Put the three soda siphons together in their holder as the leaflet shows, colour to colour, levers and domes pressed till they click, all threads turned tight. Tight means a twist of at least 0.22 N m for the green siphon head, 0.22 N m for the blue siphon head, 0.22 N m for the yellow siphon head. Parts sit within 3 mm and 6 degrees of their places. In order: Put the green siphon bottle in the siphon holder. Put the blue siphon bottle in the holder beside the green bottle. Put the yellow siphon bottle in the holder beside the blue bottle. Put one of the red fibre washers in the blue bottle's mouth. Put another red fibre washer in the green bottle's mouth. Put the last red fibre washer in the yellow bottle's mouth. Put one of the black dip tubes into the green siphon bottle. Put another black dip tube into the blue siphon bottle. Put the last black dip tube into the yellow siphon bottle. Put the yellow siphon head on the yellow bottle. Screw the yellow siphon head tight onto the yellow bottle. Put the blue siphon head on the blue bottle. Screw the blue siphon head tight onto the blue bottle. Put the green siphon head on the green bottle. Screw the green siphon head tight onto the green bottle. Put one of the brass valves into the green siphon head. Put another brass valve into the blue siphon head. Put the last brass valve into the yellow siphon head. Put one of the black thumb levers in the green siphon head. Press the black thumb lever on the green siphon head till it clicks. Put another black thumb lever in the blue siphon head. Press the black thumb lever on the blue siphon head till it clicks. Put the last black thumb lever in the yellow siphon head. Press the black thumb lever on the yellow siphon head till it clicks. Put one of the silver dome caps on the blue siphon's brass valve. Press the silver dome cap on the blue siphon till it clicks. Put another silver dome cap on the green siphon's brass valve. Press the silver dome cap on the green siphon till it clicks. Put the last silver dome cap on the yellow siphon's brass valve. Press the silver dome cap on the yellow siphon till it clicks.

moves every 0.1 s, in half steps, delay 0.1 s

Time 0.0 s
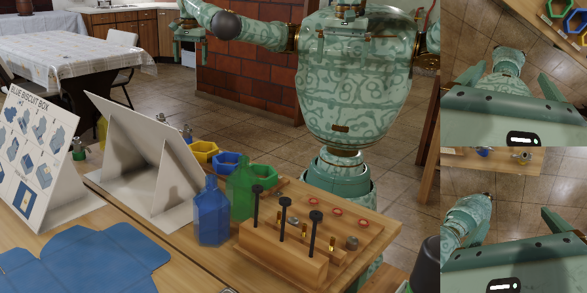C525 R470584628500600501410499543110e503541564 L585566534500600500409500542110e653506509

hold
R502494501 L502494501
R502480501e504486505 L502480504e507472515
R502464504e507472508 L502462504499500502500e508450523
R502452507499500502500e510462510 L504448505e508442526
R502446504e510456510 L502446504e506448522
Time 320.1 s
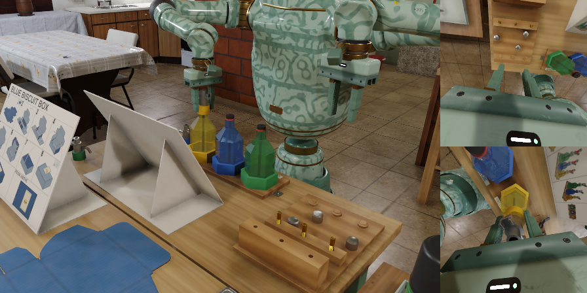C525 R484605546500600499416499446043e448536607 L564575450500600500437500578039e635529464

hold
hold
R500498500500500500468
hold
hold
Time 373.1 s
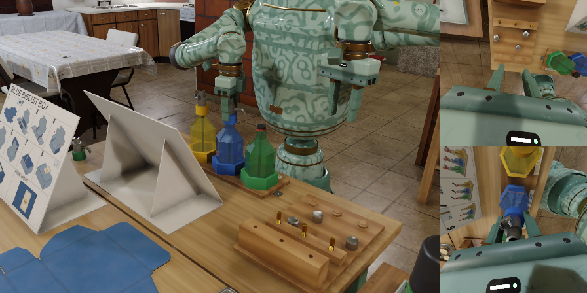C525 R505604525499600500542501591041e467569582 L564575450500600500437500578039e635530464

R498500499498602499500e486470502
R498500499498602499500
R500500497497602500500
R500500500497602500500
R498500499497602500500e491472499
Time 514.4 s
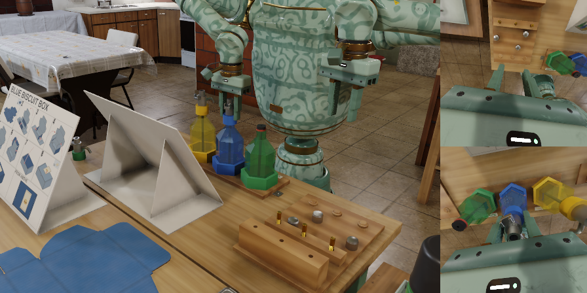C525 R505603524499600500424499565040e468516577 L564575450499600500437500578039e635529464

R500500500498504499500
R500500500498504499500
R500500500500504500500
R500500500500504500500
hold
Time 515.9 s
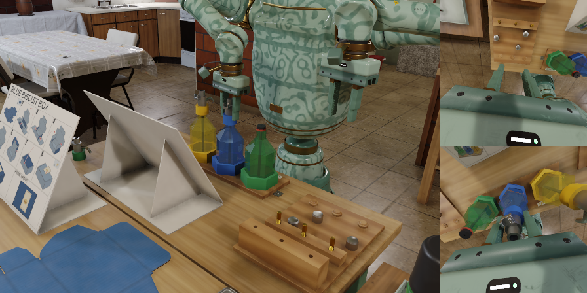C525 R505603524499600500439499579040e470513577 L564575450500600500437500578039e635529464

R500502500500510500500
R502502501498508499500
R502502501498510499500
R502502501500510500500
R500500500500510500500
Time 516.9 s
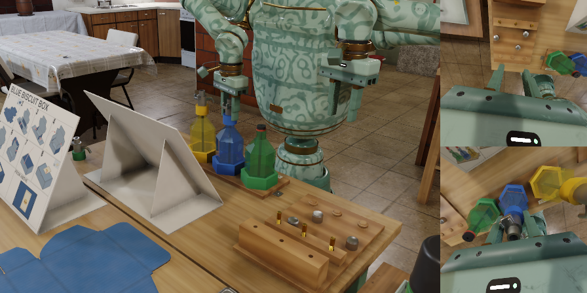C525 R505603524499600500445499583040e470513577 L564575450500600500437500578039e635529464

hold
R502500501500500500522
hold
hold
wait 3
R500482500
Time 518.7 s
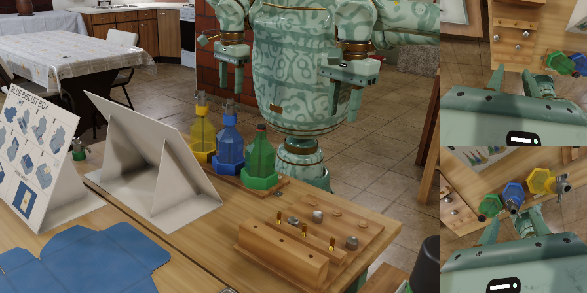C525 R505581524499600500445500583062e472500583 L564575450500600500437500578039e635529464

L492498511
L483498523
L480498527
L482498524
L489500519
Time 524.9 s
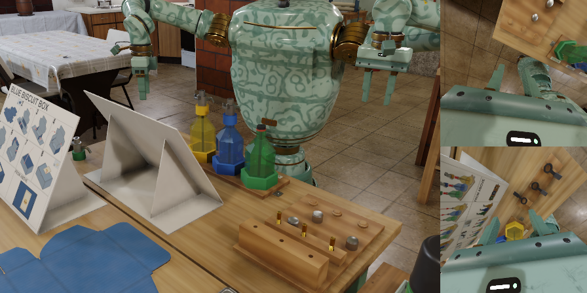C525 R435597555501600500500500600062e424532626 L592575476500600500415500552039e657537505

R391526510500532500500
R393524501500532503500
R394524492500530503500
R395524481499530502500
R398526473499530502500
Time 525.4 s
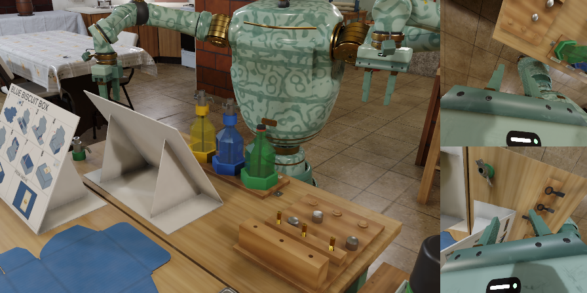C525 R406604557501600500529499596062e423539626 L592575476500600499415500552039e657537505

R403526466499526502500
R409530461499524502500
R433548466500518503500
R457566474500512503500
R478566486
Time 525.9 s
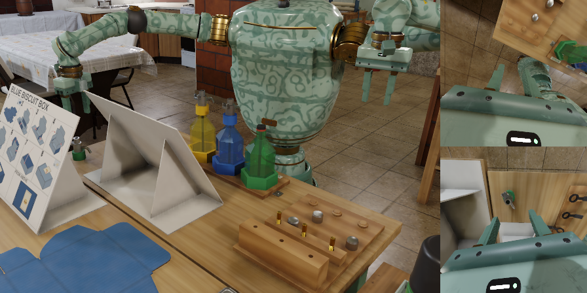C525 R383613549501600501551499586062e423544606 L592575476500600499415501552039e657537504

R490554493498502503500
R498536496
R501520498
R501508498
hold
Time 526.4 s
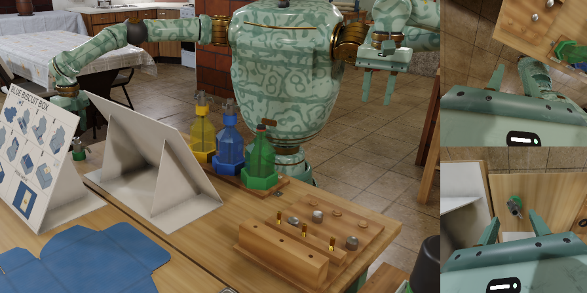C525 R379626547500600500553500585062e424552601 L592575476500600499415500552039e657537504

hold
hold
hold
R499514504500498500500
R501532506500496500500
R501548506500496500500
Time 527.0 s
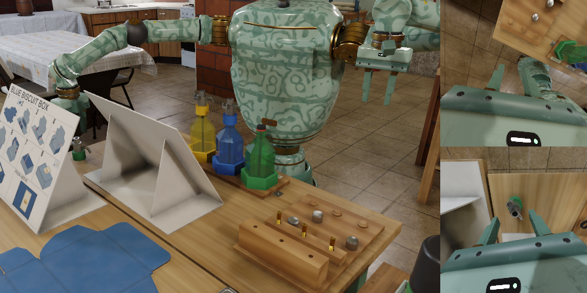C525 R379629547500600500552500585062e424553601 L592575476500600500415500552039e657537504

R501556506498496499500
R500558503498496499500
R500552500500496500500
R501540498
R502528501
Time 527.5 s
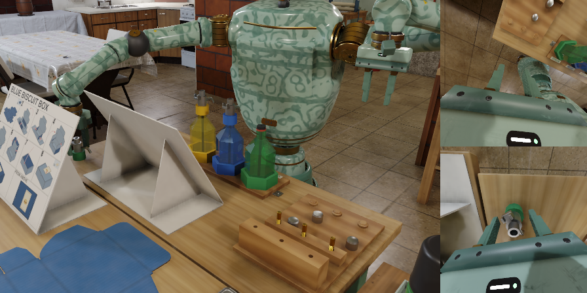C525 R379643548500600500549500587062e425561598 L592575476500600499415500552039e657537504

R502514501
R500504500
R500500500
hold
R500500503500500500460
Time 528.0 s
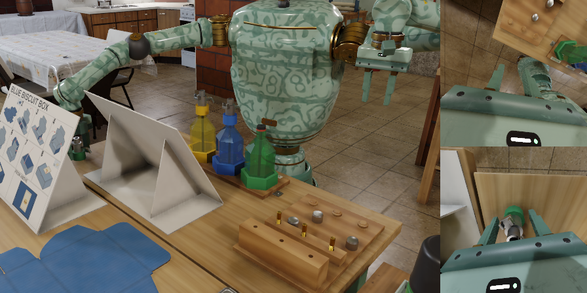C525 R380646548500600500549500587062e426564596 L592575476500600499415500552039e657537504

R500498500500500500460
R500498500500500500460
R500498500500500500490
R502498501500500500490
R502498501500500500490
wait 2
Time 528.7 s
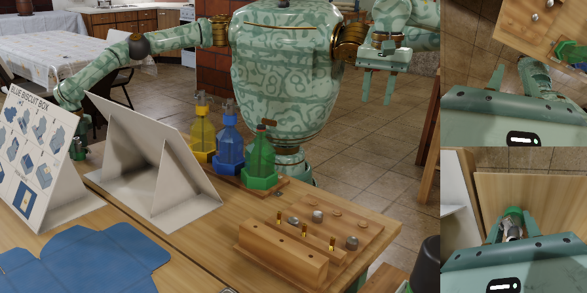C525 R380646548500600500549500587040e426564596 L592575476500600500415500552039e657537504

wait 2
R500476500
R500448500
R500418503
R500398503
R502386501
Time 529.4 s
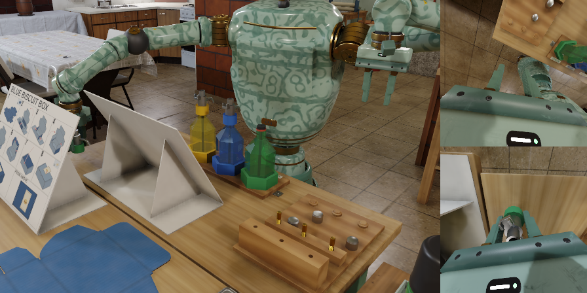C525 R380637548500600500549500587040e424558600 L592575476500600500415500552039e657537504

R502386501500500500500e497444520
R508390503500498500500e500442520
R520400503500494500500
R545424503500488500500
R570450502501482498500
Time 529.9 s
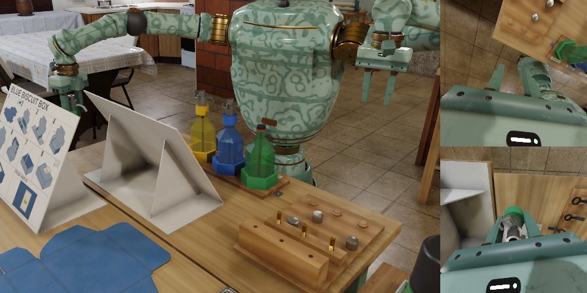C525 R382608548499600499547501588040e423543607 L592575476500600500415500552039e657537505

R593466501501476498500
R607476496501474498500
R612480493500472500500
R611482487501470498500
R609482483501470498500
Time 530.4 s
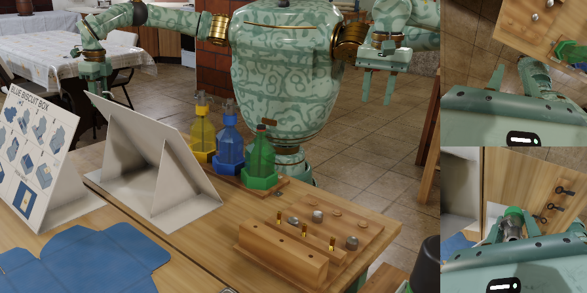C525 R406599547499600499527501596040e423538618 L592575476500600500415500552039e657537505

R610482479501470498500e507476480
R610482474501470498500e510472470
R611482470501470498500
R609484466501470498500
R609482463500470497500
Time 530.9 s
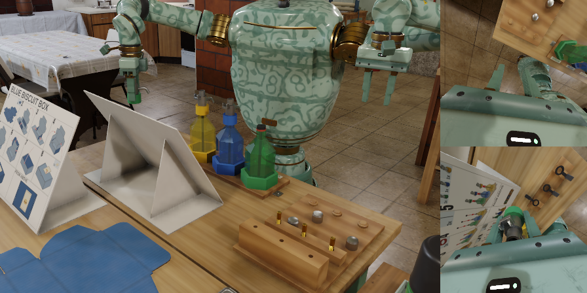C525 R434594541499600500500500600040e425532612 L592575476500600500415501552039e657537504

R607482462498470499500
R604482462500470500500
R604482459501470498500
R605482458500470497500
R602484458498470499500
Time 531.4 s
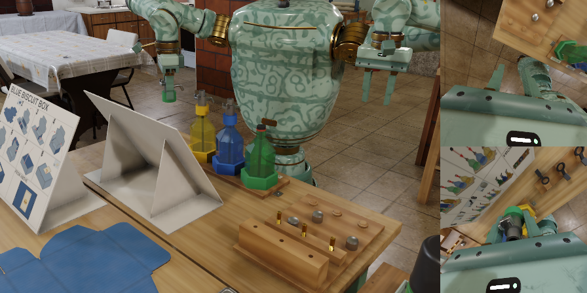C525 R462589531499600500472500596040e432525595 L592575476500600499415501552039e657537504

R602484458500470500500
R603482457500470500500
R603482457498470499500
R602486458500472497500
R602488458500470497500
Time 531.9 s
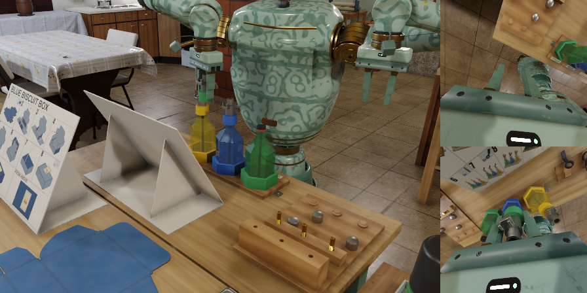C525 R490585519499600500447499585040e446520575 L592575476500600499415501552039e657537504

R604488459498470499500
R603490461498472499500
R600492464500472500500
R587496469500474500500
R563510479498482499500
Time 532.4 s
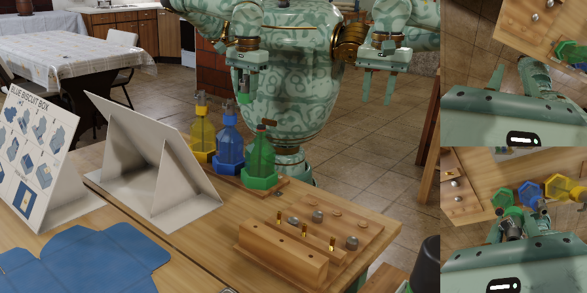C525 R517583508499600501426499567040e467521558 L592575476500600499415501552039e657537504

R538524488498490499500
R518526493498494499500
R505516496
R502508501
hold
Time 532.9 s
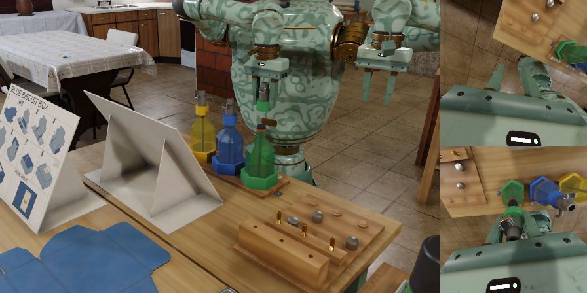C525 R527587505500600500420500560040e474525553 L592575476500600500415500552039e657537504

R499498502
hold
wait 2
R498504499
R498512496500502500500
R498518496e495518494
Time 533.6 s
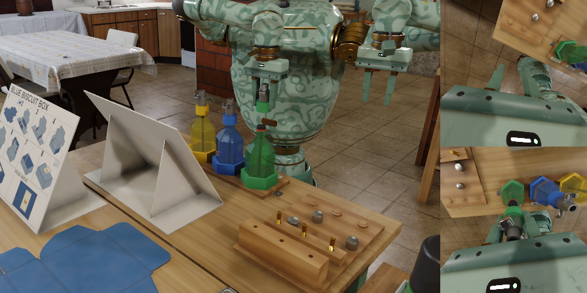C525 R527588505500600500420500560040e474525553 L592575476500600500415500552039e657537504

R496522495500502497500
R495526496
R497526498
R498522499
R500516500
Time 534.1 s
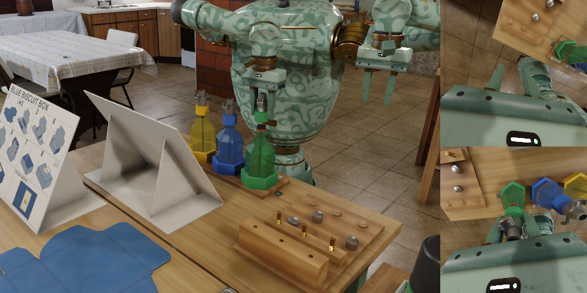C525 R526595503501600500421501561040e473530552 L592575476500600500415500552039e657537504

R502512501500502500500
R502510501
R500508500
R499506502
hold
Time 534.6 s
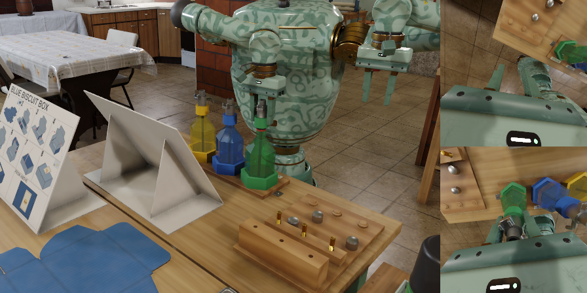C525 R526598503501600500421501562040e473533551 L592575476500600500415500552039e657537505

R499500502
hold
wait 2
R502500501500498500500
R503500502
hold
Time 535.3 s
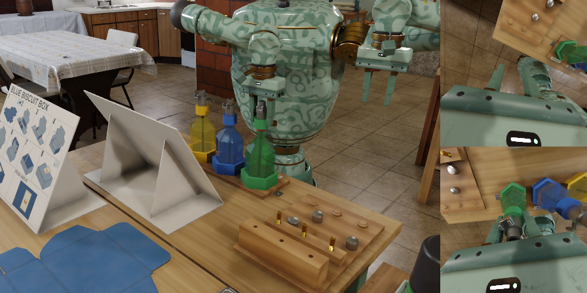C525 R526599503501600500421501561040e473533551 L592575476500600500415500552039e657537504

R502500501
hold
hold
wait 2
R500500503
R500502503
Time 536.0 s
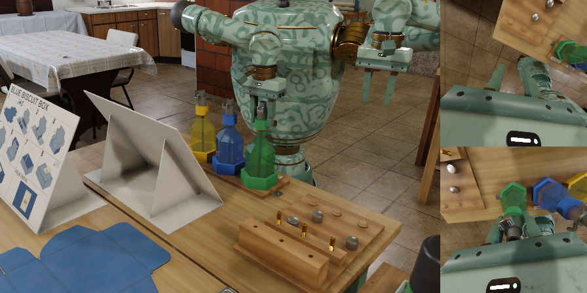C525 R526600503501600500421501561040e473533551 L592575476500600500415500552039e657537504

R499504502
R499504502
R499504502
R499506502
R499510502
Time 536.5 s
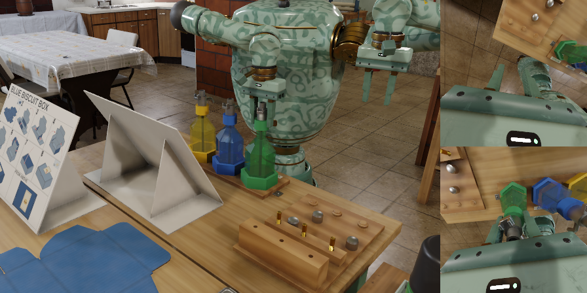C525 R526600503501600500421501561040e473534551 L592575476500600499415500552039e657537505

R500498500500500500500
hold
hold
hold
R500498503
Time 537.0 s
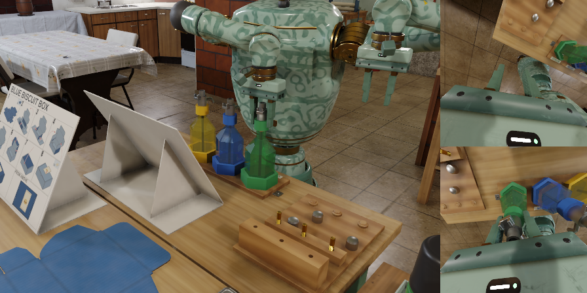C525 R526600503501600500421501561040e473534551 L592575476500600500415500552039e657537504

hold
hold
hold
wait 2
R500500500503502500500
R500502500
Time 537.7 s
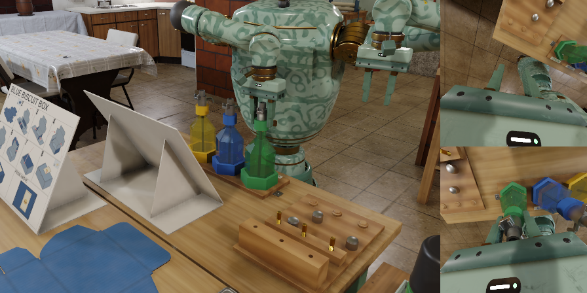C525 R526600503501600500421501561040e473534551 L592575476500600500415500552039e657537505

hold
R502502501
R503502502
R502502504
R501502506
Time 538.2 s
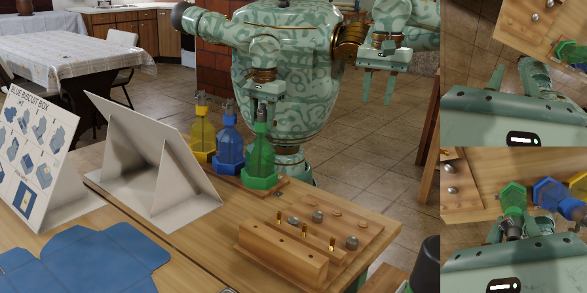C525 R526601503501600501421500561040e473534550 L592575476500600500415500552039e657537504

R499502504
R498500503
R496500502
R496500499
R497502498
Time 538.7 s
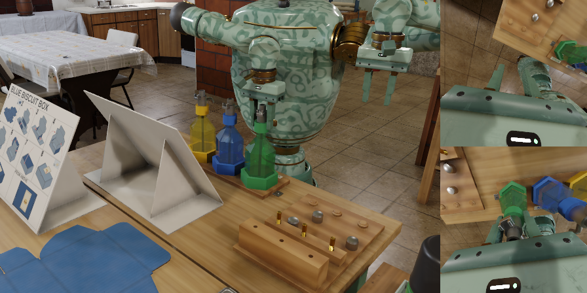C525 R526602504501600501421501561040e472535551 L592575476500600500415500552039e657537505

R500502497
R501502498
R503502500
hold
R502502501
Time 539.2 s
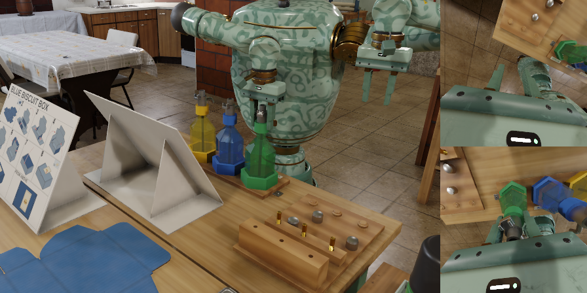C525 R526602503501600501421500561040e473535550 L592575476500600499415500552039e657537504

R502502504
R499500504
hold
R499502502
R497502500
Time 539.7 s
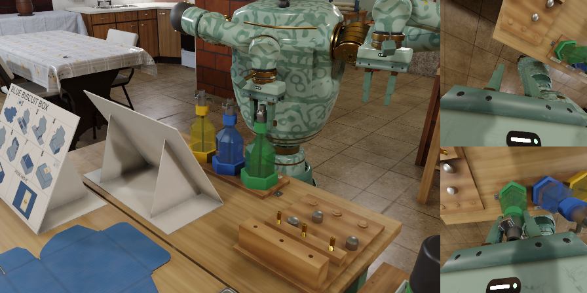C525 R526602504501600501421500561040e473535550 L592575476500600500415500552039e657537504

hold
R500502500
hold
hold
R499502502499506502500
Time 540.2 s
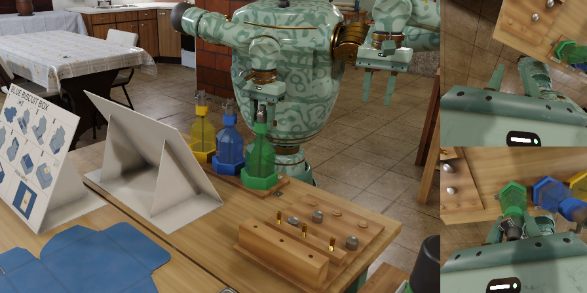C525 R526602503501600501421500561040e473535550 L592575476500600500415500552039e657537505

R499502502499538502500
R499502502500574503500
R499502502502592501500
R500502503502596501500
R500502503503596502500
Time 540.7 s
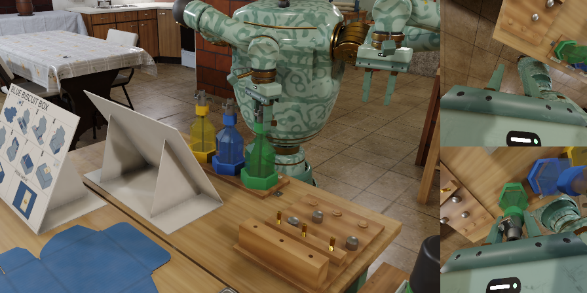C525 R526602503502600500465500594040e475530551 L592575476500600499415500552039e657537504

R500504503503588502500
R499502504503554502500
R499502504503520502500
hold
hold
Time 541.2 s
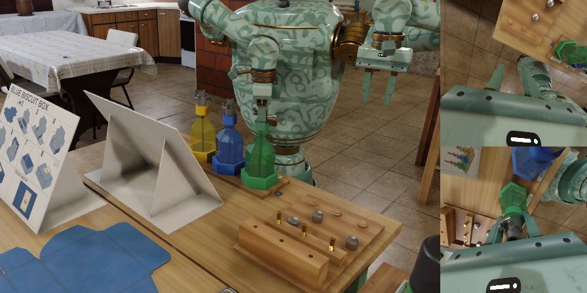C525 R526602503501600500516500599040e479523553 L592575476500600500415500552039e657537504

R500498500500500500500
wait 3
R500498503500500500510
R500498503500500500504
R500500500500498500540
R500500500500498500540
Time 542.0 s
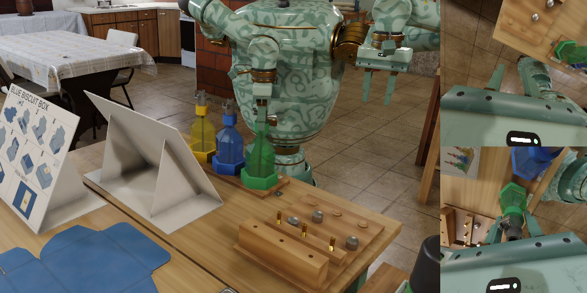C525 R526602503501600500516500599044e479523553 L592575476500600499415500552039e657537505

R499500502500500500540
R500498503500500500526
hold
hold
R500500500500498500500
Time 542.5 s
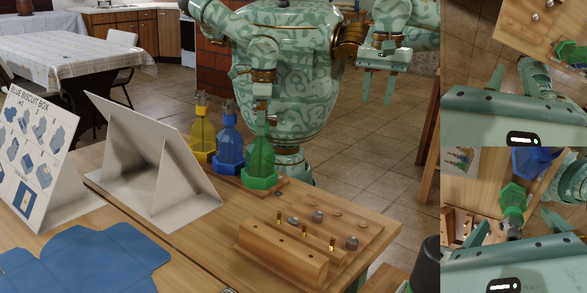C525 R526602503501600500515500599110e479523553 L592575476500600500415500552039e657537505

R499502502502462501500
R499502502502418501500
R499502502500394500500
R500500500498388499500
R502498501498388499500
